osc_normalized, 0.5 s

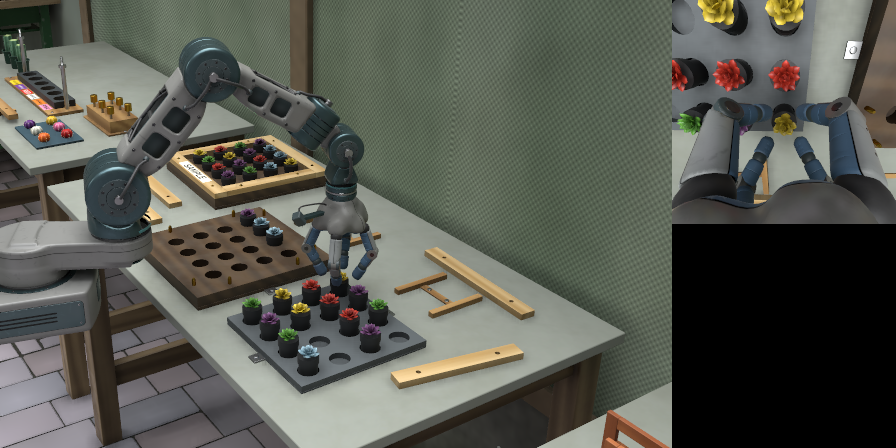R 634 -66 65, 0 0 -100, 50 87 0, 49, tips 0 -34 157, 35 0 157, 0 34 158, -34 0 158. Base. Camera 87 -1547 894, 31 85 -42, 94 -34 1

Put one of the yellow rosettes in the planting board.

[-0.002, 0.002, -0.107, 0.000, 0.000, 0.000, 0.62, 0.000, 0.051, 0.000, -0.038, 0.000, 0.000, 0.000, -0.048, 0.000, 0.058, 0.000, 0.000, 0.000, 0.000, 0.000]
